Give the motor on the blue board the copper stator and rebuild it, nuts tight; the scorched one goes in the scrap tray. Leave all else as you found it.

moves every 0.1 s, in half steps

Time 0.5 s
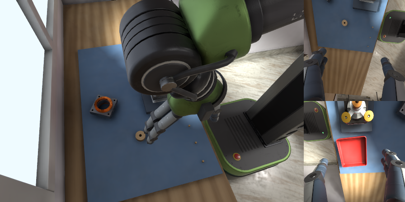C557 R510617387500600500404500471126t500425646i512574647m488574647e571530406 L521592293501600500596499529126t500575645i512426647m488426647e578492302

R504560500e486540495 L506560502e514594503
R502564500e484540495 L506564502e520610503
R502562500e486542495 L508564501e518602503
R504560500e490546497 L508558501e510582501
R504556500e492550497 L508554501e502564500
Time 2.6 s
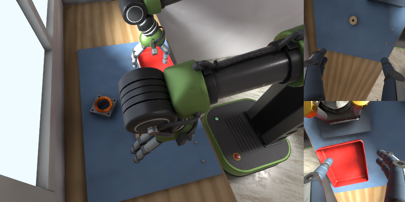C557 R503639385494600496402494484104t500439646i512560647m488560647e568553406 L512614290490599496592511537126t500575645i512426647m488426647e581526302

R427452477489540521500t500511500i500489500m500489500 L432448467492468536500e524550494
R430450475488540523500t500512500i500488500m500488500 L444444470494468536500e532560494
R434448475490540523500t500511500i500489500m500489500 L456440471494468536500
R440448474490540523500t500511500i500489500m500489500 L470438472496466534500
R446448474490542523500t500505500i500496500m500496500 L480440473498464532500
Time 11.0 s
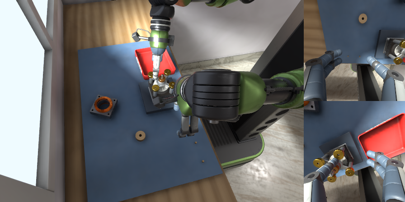C557 R511628371500600500508500600067t500454646i512538647m488538647e589583429 L526619311500600500482500598059t500539645i512462647m488462647e609582321

R465500527t500510500
R436500498t500503500
R435500468t500499500
R451498453
R495498456t500491501
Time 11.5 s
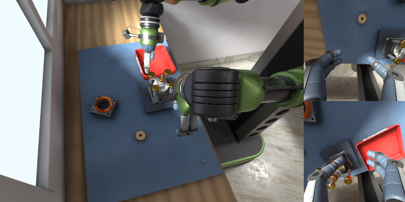C557 R502629371500600500508500600054t500467645i512538647m488538647e581582426 L525619312500600500482500598060t500539645i512462647m488462647e609582321

R537498473t500491501
R566498506t500497500
R573498532t500501500
R549500547
R513500548t500510500
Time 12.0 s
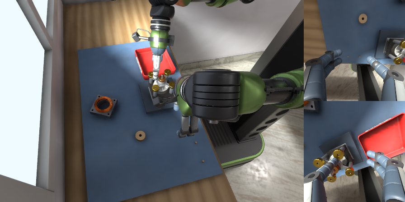C557 R511628371500600500508500600067t500454646i512538647m488538647e589583429 L526619311500600500482500598060t500539645i512462647m488462647e609582321

R465498527t500510499
R436498498t500504500
R435498470t500500499
R451498453t500494501
R495500456t500491501
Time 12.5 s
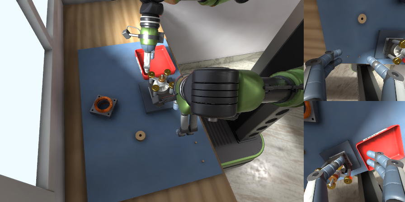C557 R502628371500600500508500600054t500467645i512538647m488538647e581582426 L525619312500600500482500598060t500539645i512462647m488462647e609582321

R537498473t500491501
R566498506t500497500
R573498534t500501500
R551500547
R513500548t500510500
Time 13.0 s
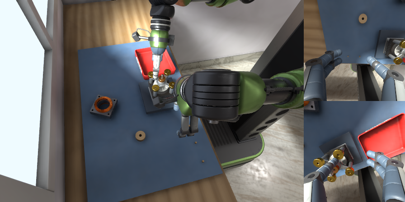C557 R511628371500600500508500600067t500454646i512538647m488538647e589583429 L526619311500600500482500598060t500539645i512462647m488462647e609582321

R465500527t500510500
R436498498t500504500
R435498470t500500499
R451498453t500494500
R495500450t500491501
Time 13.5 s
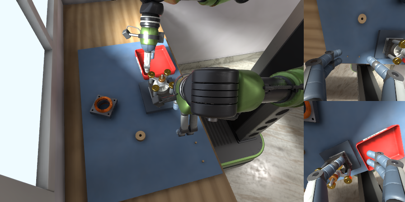C557 R502628371500600500508500600054t500467645i512538647m488538647e581582426 L525619312500600500482500598060t500539645i512462647m488462647e609582321

R533498461t500491501
R541498479t500497500
R528496493t500501500
hold
hold
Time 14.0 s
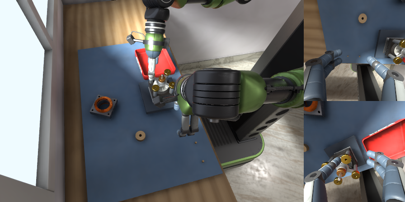C557 R506628366500600500508500600062t500459646i512538647m488538647e583582425 L526619312500600500482500598060t500539645i512462647m488462647e609582321

Rt500502500
hold
R516500514t500502500
R539500537t500503500
R545500553
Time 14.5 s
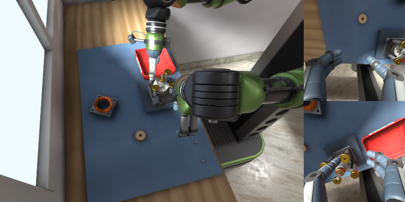C557 R508628367500600500508500600064t500457646i512538647m488538647e585583427 L526619311500600500482500598060t500539645i512462647m488462647e609582321

R527500559
R487498542t500508499
R448500515t500506499
R432500482t500501500
R441500459t500497501
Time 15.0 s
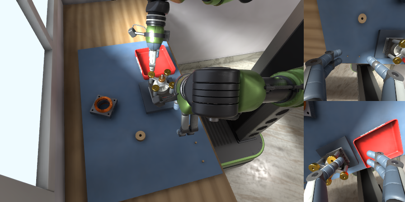C557 R505628374500600500508500600054t500467645i512538647m488538647e585583428 L526619312500600500482500598060t500539645i512462647m488462647e609582321

R473498453t500493501
R517498462t500491501
R554498489t500495500
R574498520t500499500
R563498542
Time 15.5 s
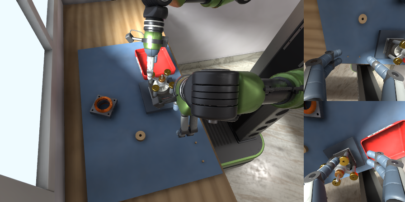C557 R507628368499600500508500600068t500453646i512538647m488538647e585583427 L526619311500600500482500598060t500539645i512462647m488462647e609582321

R535500553t500508500
R489500540t500511500
R448500513t500509499
R432500482t500502500
R439498458t500497500
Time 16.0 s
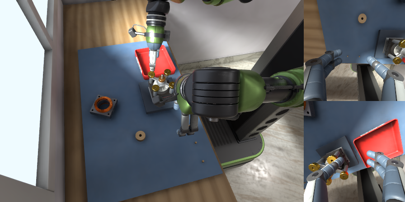C557 R505628374500600500508500600053t500468645i512538647m488538647e585583428 L526619312500600500482500598060t500539645i512462647m488462647e609582321

R473498453t500492501
R517498462t500491501
R554498489
R574498520t500499500
R563498542
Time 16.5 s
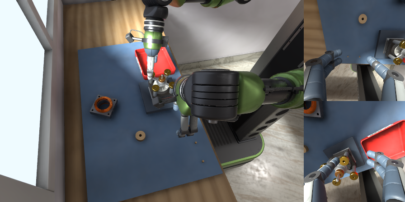C557 R507628368499600500508500600067t500454646i512538647m488538647e585583427 L526619311500600500482500598060t500539645i512462647m488462647e609582321

R535500553t500508500
R487500540t500510500
R448500513
R432500482t500501500
R439498458
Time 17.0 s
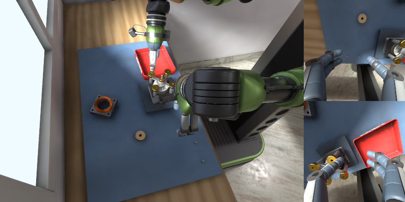C557 R506628374500600500508500600053t500468645i512538647m488538647e585583428 L526619312500600500482500598060t500539645i512462647m488462647e609582321

R471498453t500493501
R517498462t500491501
R554498489t500495500
R574498520t500499500
R563500542
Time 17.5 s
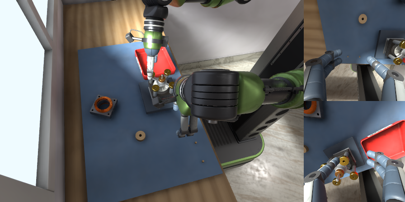C557 R507628368499600500508500600067t500454646i512538647m488538647e585583427 L526619311500600500482500598060t500539645i512462647m488462647e609582321

R535502553t500508500
R489500540t500510499
R448500513t500507499
R432500482t500501500
R439500458
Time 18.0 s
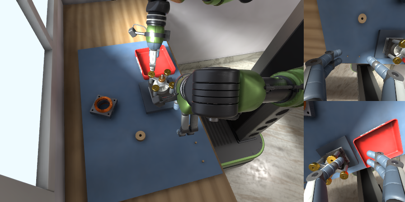C557 R506628374500600500508500600053t500468645i512538647m488538647e585583428 L526619312500600500482500598060t500539645i512462647m488462647e609582321

R471498451t500493501
R517498454t500491501
R539498465t500510500i500491499m500491499
R535502469t500512500i500488500m500488500
R517504468t500499500i500488500m500488500
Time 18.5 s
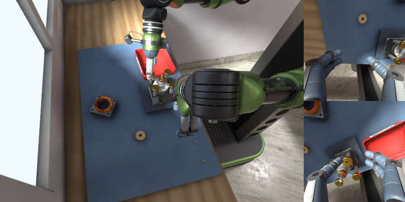C557 R505628365499600500508500600049t500466646i512531647m488531647e582582425 L526619311500600500482500598060t500539645i512462647m488462647e609582321

R505506470t500501499i500501500m500501500
R499504474t500509498i500496499m500496499
Rt500516497i500493498m500493498
Rt500502500i500497500m500497500
Rt500499501
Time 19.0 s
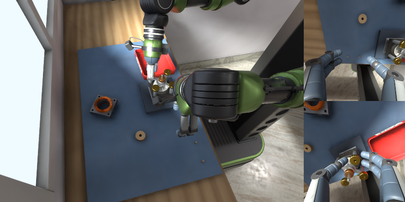C557 R505629360500600500508500600030t500476644i512523646m488523646e580582423 L525619312500600500482500598060t500539645i512462647m488462647e609582321

Rt500501500i500498500m500498500
Rt500502500i500497500m500497500
Rt500510500i500490500m500490500
Rt500502500i500498500m500498500
Rt500508498i500494498m500494498
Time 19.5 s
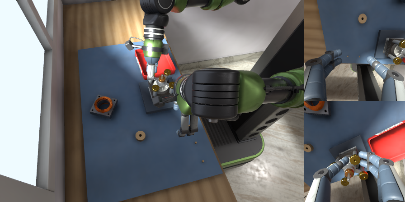C557 R506629360500600500508500600022t500480645i512518646m488518646e580582423 L526619312500600500482500598060t500539645i512462647m488462647e609582321

Rt500504500i500496500m500496500
Rt500503501i500497501m500500501
Rt500496501i500501501m500502501
Rt500502499i500499499m500497499
Rt500507497i500495498m500493498
Rt500509497m500493498
Rt500505498m500495498
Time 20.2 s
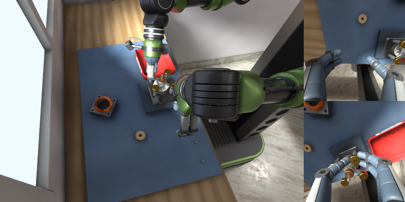C557 R505629360500600500508500600016t500483644i512515646m488517646e580582423 L526619312500600500482500598060t500539645i512462647m488462647e609582321

R502498500500492500500t500505498m500495498
R502496500500478500500t500507498i500495498m500493498
R502494500500464500500
R502494500500454500500
R502492502498460500500i500494498
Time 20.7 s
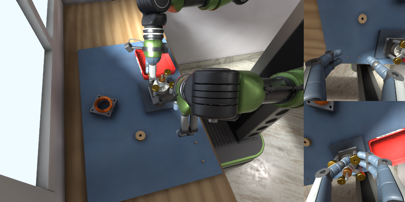C557 R506629360500600500492500600016t500483644i512515646m488517646e578581422 L526619312500600500482500598060t500539645i512462647m488462647e609582321

R502490502t500508497i500493498m500492497
R502488502500490500500
R502484500t500507498i500495499m500493498
R502484500
R502486500
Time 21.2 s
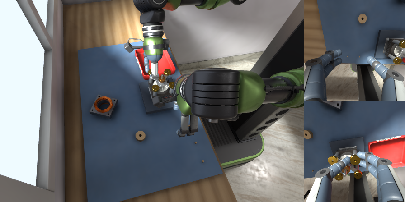C557 R506626360500600500481500598016t500484645i512515646m488517646e576581421 L526619312500600500482500598060t500539645i512462647m488462647e609582321

R502490502
hold
hold
hold
R487492524 L499498528500506500500
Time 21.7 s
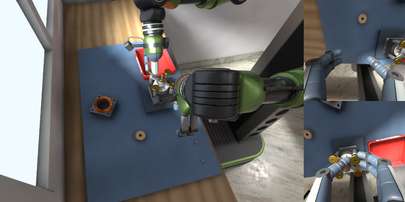C557 R506625360500600500481500598016t500484645i512515646m488517647e576581421 L526619312500600500482500598060t500539645i512462647m488462647e609582321

R473486547 L499498558500512500500
R454484579 L496500596500520500500
R443488601 L495500616500524500500
R435494614500502500500 L493500630500528500500
R433498618 L495504628502528500500
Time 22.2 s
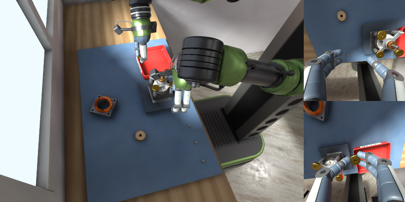C557 R495623378500600500481500598016t500484645i512515646m488517647e573580424 L524619332500600499497501600060t500539645i512462647m488462647e609582324

R433506616500502500500i500494498 L495514610502524502500
R435520612500502500500 L498524584502520502500
R439542604t500508497m500492497 L499520550
R446566593502502500500t500509497i500493497m500491497
R460592571502502500500t500510496i500492497m500490496 L502504506502502500500
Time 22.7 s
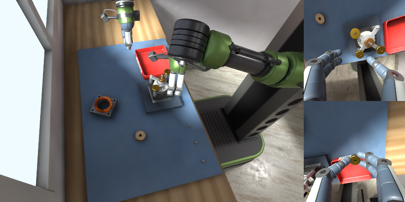C557 R482631400500600500483501598015t500484645i512515646m488517646e565578428 L523623346500600500508500600060t500539645i512462647m488462647e607582326

R473606551 L502500500
R485604530502502502500t500511496i500492497
R494590516m500490497 L502498500500500500500
R500568504500502502500
R502550500
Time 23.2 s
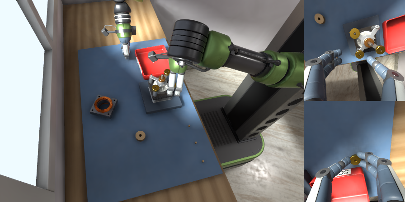C557 R479651405500600500484500599015t500484644i512515646m488516646e560576430 L523623346500600500508500600060t500539645i512462647m488462647e607582326

R502528498
hold
R502502500
hold
hold
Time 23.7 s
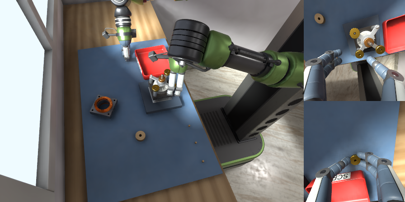C557 R479653405500600500484500599014t500484644i512515646m488516646e560576430 L523623346500600500508500600060t500539645i512462647m488462647e607582326

hold
hold
L500500498
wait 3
Rt500508497i500493498m500493498 L504510500
Rt500503499i500498499m500498499 L504522500
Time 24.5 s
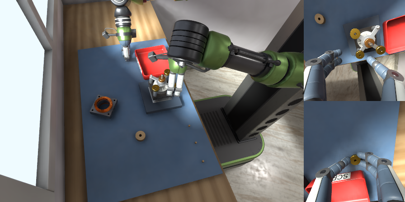C557 R479653405500600500484500599014t500484644i512515646m488516646e560576430 L523623346500600500508500600060t500539645i512462647m488462647e607582326

Rt500499500i500501500m500501500 L506532500
Rt500498500i500502500m500502500 L500532496
Rt500497500i500504500m500503500 L479522471
Rt500496500i500505500m500505500 L457512445
Rt500489501i500513501m500512501 L466502435
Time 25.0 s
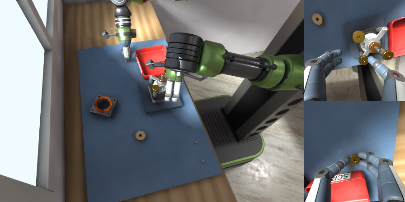C557 R479653405500600500484500599020t500481644i512518646m488518646e560576430 L521628343500600500508500600065t500544645i512462647m488462647e605582326

Rt500487501i500514501m500513501 L494500440
Rt500487501i500514501m500513501 L539500469t500493500
R504496498t500490501i500511501m500510501 L568498502
R504474500t500493501i500509501m500508501 L571498534t500499500
R504446502t500495500 L555498551
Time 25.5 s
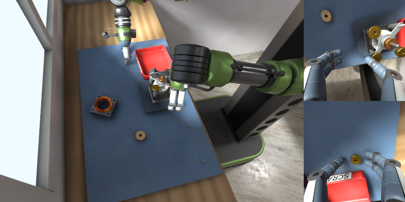C557 R479652405500600500484500599050t500466646i512533647m488532647e560576430 L526629337500600500508500600054t500534645i512462647m488462647e611583325

R502412502500496500500i500502500 L511498548t500506501
R502390502500494500500t500498500i500502500m500503500 L467498529t500505501
R502378498500490500500t500497500i500503500m500504500 L438500494t500502500
R510378496500490500500 L431500468
R536390489500488498500 L451498451t500495500
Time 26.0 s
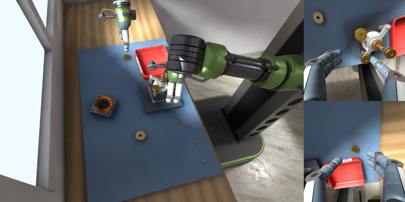C557 R479631405499600500480500598059t500461645i512537647m488537647e562577430 L521629342500600500509500600069t500548646i512462647m488462647e606582326

R564410484500488498500 L489498450t500489500
R597442474500486498500 L537498471t500489500
R615468471500488500500 L568498500t500495500
R611488475500488500500 L571496530t500500499
R591496480500492500500 L553500547t500504500
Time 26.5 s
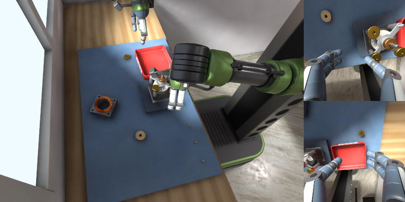C557 R497619400499600500471500596060t500461645i512538647m488538647e576581430 L526628337500600500508500600053t500533645i512462647m488462647e611583325

R556500487500494498500 L509500544t500507501
L465500527
L436500494
L431500470
L453498453t500494500
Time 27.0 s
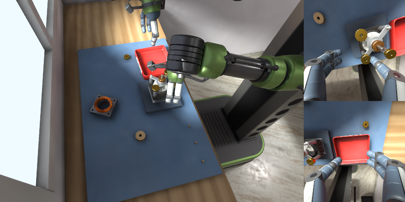C557 R504619399500600500469500595060t500461645i512538647m488538647e581582430 L521628342500600500509500600069t500548646i512462647m488462647e605582326

L491498450t500489499
L539498473t500490499
L568498500t500496499
L569498530t500501500
L553498547
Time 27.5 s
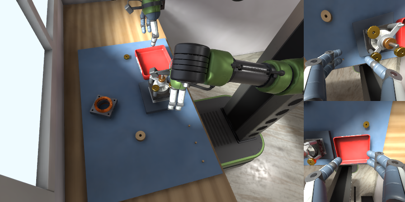C557 R504619399500600500469500595060t500461645i512538647m488538647e581582430 L526628337500600500508500600053t500533645i512462647m488462647e611583325

L509498544t500507501
L467498527t500506501
L438500494t500502500
L431500470
L453498453t500494500
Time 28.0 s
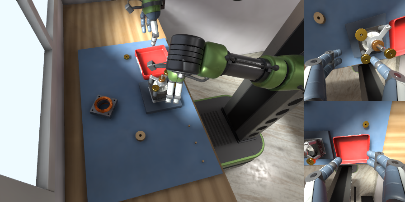C557 R504619399500600500469500595060t500461645i512538647m488538647e581582430 L521628342500600500509500600069t500548645i512462647m488462647e605582326

L489500450t500489500
L537500473t500489500
L568498500t500494500
L571496530t500499500
L555498547t500504500
